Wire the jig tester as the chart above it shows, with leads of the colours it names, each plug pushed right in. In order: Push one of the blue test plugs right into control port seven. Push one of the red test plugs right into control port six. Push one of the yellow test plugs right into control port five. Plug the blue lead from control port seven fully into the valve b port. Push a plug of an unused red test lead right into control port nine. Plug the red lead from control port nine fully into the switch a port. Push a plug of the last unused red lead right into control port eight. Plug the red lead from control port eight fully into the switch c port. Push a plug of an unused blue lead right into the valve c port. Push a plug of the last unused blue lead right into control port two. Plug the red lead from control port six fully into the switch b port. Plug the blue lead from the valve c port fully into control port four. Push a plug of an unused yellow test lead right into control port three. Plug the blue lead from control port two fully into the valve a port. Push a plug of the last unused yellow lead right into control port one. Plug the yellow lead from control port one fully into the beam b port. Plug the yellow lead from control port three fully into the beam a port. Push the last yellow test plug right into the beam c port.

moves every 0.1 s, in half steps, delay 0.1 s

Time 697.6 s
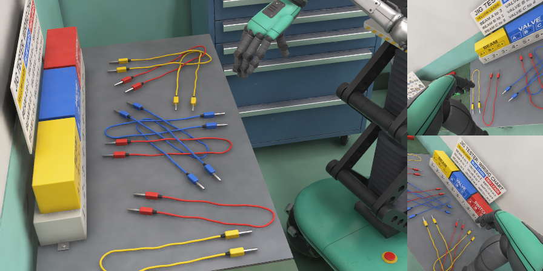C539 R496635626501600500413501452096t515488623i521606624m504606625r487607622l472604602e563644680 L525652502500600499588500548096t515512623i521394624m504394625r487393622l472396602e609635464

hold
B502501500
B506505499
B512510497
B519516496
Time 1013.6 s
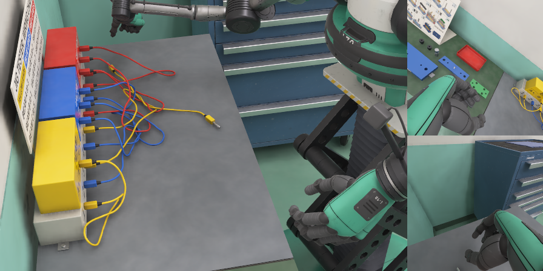C539 R426705641452583529556503583013t515527625i515567625m506543574r491540566l479539560e520672597 L532654402453557567556461573025t515474624i521433626m504433625r488432622l473431609e652606403

R500500498500502500500
hold
hold
hold
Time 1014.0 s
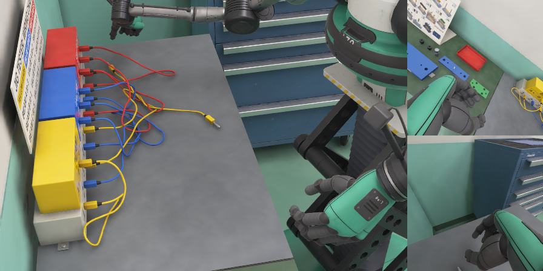C539 R426707641453583529556503582013t515527625i515567625m506543574r491540566l479539560e520672596 L533654401453557567556461573025t515474624i521433626m504433625r488432622l473431609e652606403

R495518495
R492538490
R490550484
R487548480
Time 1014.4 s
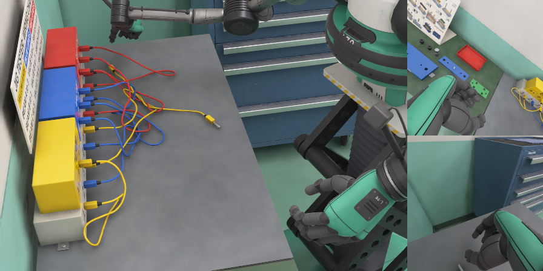C539 R425711640453583529557503582013t515527625i515567625m506544574r491540566l479539560e519672594 L533654402453557567556461573025t515474624i521433626m504433625r488432622l473431609e652606403

R487544470
R487538460
R487526452
R487518450
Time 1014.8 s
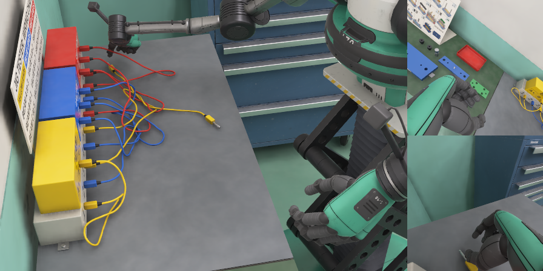C539 R423720634453583530557503582013t515527625i515567625m506544574r491540566l479539560e516673589 L532654402453557567556461573025t515474624i521433626m504433625r488432622l473431609e652606403

R490514453500500502500
R491512459
R494506475
hold
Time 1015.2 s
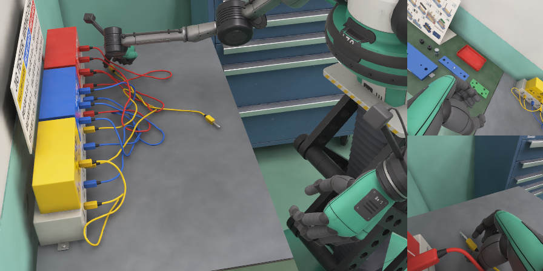C539 R420723625452582530557503582013t515527625i515567625m506543574r491540566l479539560e514673583 L532654401453557567556461573025t515474624i521433626m504433625r488432622l473431609e652606403

Rt500499499
hold
hold
R501500506497502497500t500496500i500502500
R503502514497504495500t499496500
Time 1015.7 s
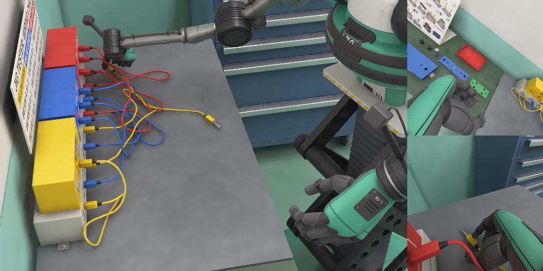C539 R420723624453583529557503582014t515526624i515567625m506543574r491540566l479539560e513673583 L533654402453557567556461573025t515474624i521433626m504433625r488432622l473431609e652606403

R502504518
R502508518500502498500
R502514516t500499501
R499518513
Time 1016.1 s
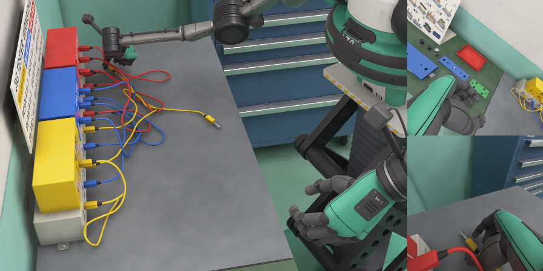C539 R421725627455584530558503581018t514523624i515569625m506543574r491540566l479539560e512671583 L533654401453557567556461573025t515474624i521433626m504433625r488432622l473431609e652606403

R497518507
R497514503t501501500
R500510500
R500506500t501502500
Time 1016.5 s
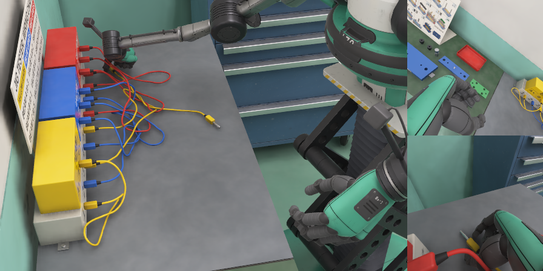C539 R420728629455584530559503581018t515523625i515569625m506543574r491540566l479539560e510670582 L532654401453557567556461573025t515474624i521433626m504433625r488432622l473431609e652606403

hold
Rt500501500
hold
Rt500506500i500496500
hold
Ri500496500
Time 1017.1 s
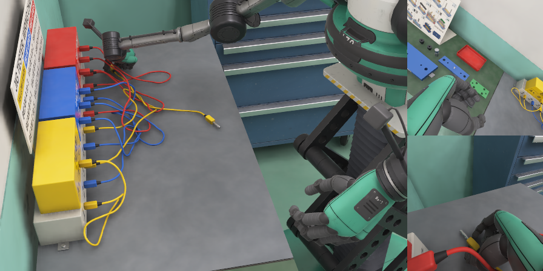C539 R420729629455584530559503581015t515525625i515568625m506543574r491540566l479539560e509670582 L532654401453557567556461573025t515474624i521433626m504433625r488432622l473431609e652606403

Rt500505500i500496500
Rt500505500i500496500
Rt500505500i500495500
Rt500505500i500497500
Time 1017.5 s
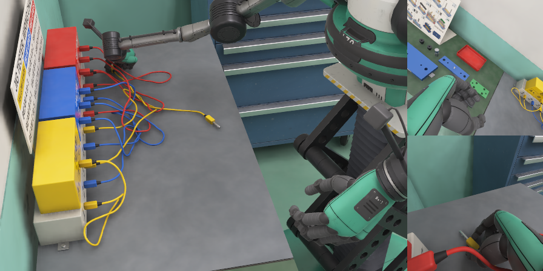C539 R420729629455584530559503581006t515532625i515563625m506543574r491540566l479539560e509670582 L532654401453557567556461573025t515474624i521433626m504433625r488432622l473431609e652606403

Rt500507498i501493498
Rt501514496i502486496m500500497r499500497l500500497
Rt501519493i503481493
Rm500500497l501500497
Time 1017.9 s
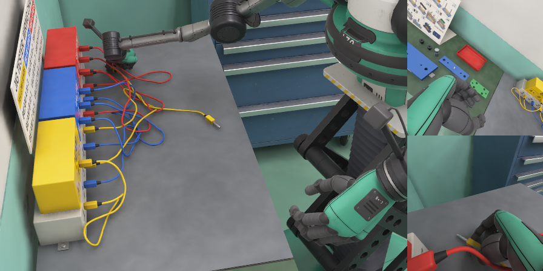C539 R420729629455584530559503581001t515536624i516560625m506543573r490540564l479539558e509670582 L532654401453557567556461573025t515474624i521433626m504433625r488432622l473431609e652606403

Rm500500497r500500497l501501497
Rm500500497
Rm500500497r500500497l500500498
Rt503517494m500500497r500501497l500500498
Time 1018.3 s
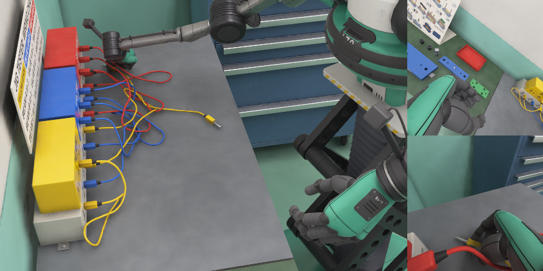C539 R420729629455584530559503581000t514536624i516560625m506544569r490540561l479540555e509670581 L532654401453557567556461573025t515474624i521433626m504433625r488432622l473431609e652606403

hold
Rm500500497r500501497l500501498
hold
Rm500500497r500501498l500501498
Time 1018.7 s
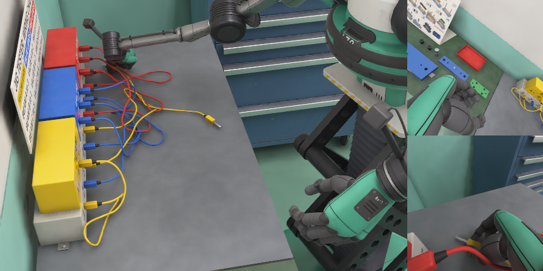C539 R420729629455584530559503581001t514536624i516560625m506544566r490541558l478541553e509670582 L532654401453557567556461573025t515474624i521433626m504433625r488432622l473431609e652606403

hold
hold
Rm500501499r500501499l500501499
hold
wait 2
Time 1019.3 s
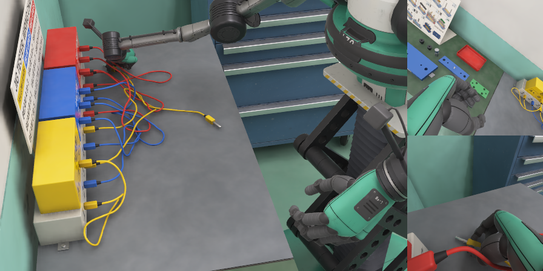C539 R420729629455584530559503581001t515536624i516560625m507545563r490543556l478542551e509670582 L532654401453557567556461573025t515474624i521433626m504433625r488432622l473431609e652606403

hold
hold
hold
hold
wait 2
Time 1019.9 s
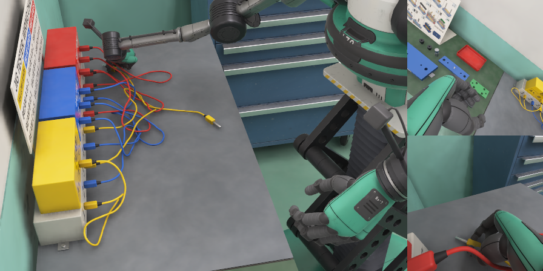C539 R420729629455584530559503581001t515536624i516560625m507545563r490543556l478542551e509670582 L532654401453557567556461573025t515474624i521433626m504433625r488432622l473431609e652606403

hold
hold
hold
hold
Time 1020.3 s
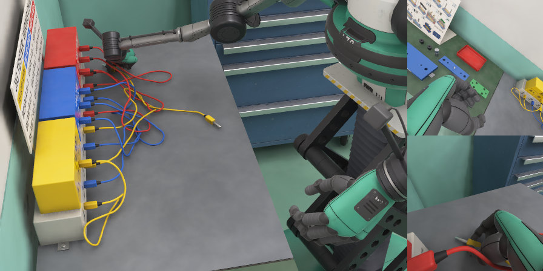C539 R420729629455584530559503581001t515536624i516559625m507545563r490543556l478542551e509670582 L532654401453557567556461573025t515474624i521433626m504433625r488432622l473431609e652606403

hold
hold
hold
hold
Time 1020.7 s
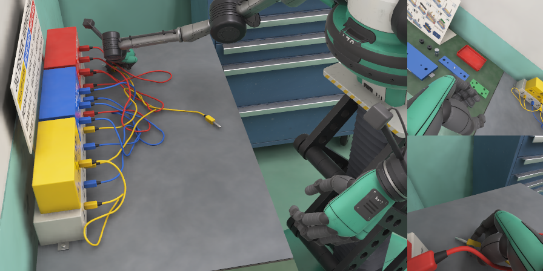C539 R420729629455584530559503581001t515536624i516559625m507545563r490543556l478542551e509670582 L532654401453557567556461573025t515474624i521433626m504433625r488432622l473431609e652606403

hold
hold
hold
hold
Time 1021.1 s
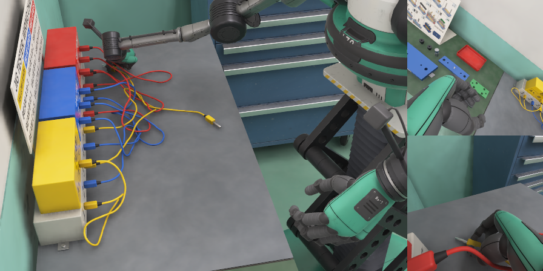C539 R420729629455584530559503581001t515536624i516559625m507545563r490543556l478542551e509670582 L532654401453557567556461573025t515474624i521433626m504433625r488432622l473431609e652606403

hold
hold
hold
hold
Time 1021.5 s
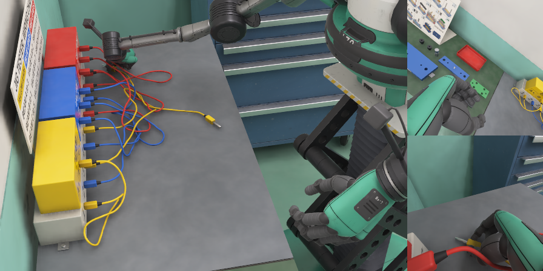C539 R420729629455584530559503581001t515536624i516559625m507545563r490543556l478542551e509670582 L532654401453557567556461573025t515474624i521433626m504433625r488432622l473431609e652606403

hold
hold
hold
hold
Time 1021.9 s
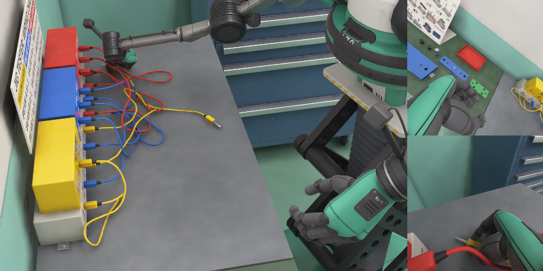C539 R420729629455584530559503581001t515536624i516559625m507545563r490543556l478542551e509670582 L532654401453557567556461573025t515474624i521433626m504433625r488432622l473431609e652606403

hold
hold
hold
hold
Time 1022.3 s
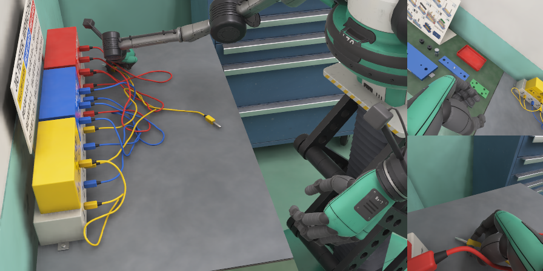C539 R420729629455584530559503581001t515536624i516559625m507545563r490543556l478542551e509670582 L532654401453557567556461573025t515474624i521433626m504433625r488432622l473431609e652606403

hold
hold
hold
hold
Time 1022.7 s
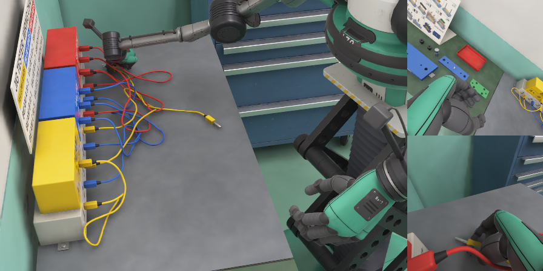C539 R420729629455584530559503581001t515536624i516559625m507545563r490543556l478542551e509670582 L532654401453557567556461573025t515474624i521433626m504433625r488432622l473431609e652606403

hold
hold
hold
hold
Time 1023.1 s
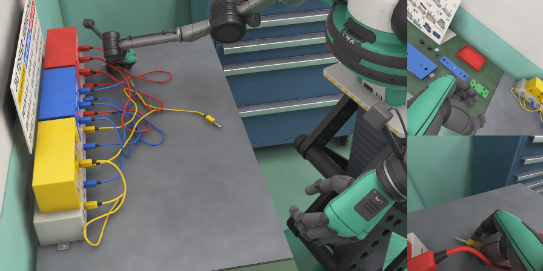C539 R420729629455584530559503581001t515536624i516559625m507545563r490543556l478542551e509670582 L532654401453557567556461573025t515474624i521433626m504433625r488432622l473431609e652606403

hold
hold
hold
hold
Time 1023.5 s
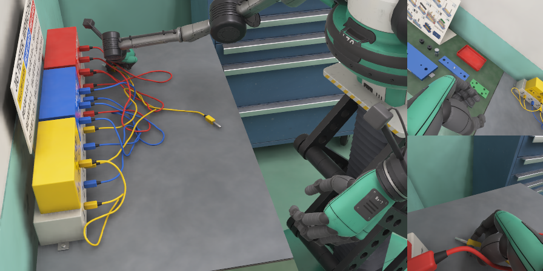C539 R420729629455584530559503581001t515536624i516559625m507545563r490543556l478542551e509670582 L532654401453557567556461573025t515474624i521433626m504433625r488432622l473431609e652606403

hold
hold
hold
hold
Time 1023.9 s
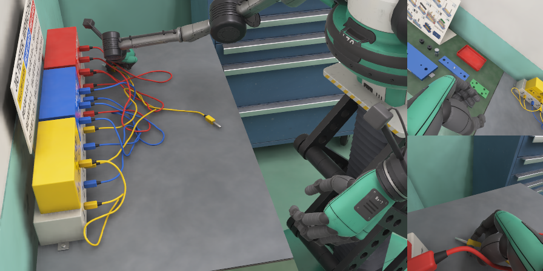C539 R420729629455584530559503581001t515536624i516559625m507545563r490543556l478542551e509670582 L532654401453557567556461573025t515474624i521433626m504433625r488432622l473431609e652606403

hold
hold
hold
hold
